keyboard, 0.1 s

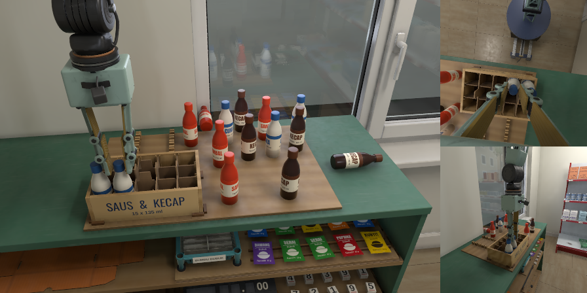R -244 484 678, 0 100 0, -99 0 -10, 32. Base. Camera 647, -1 55 84, 100 2 0

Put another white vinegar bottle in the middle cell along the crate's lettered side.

> r9 w1
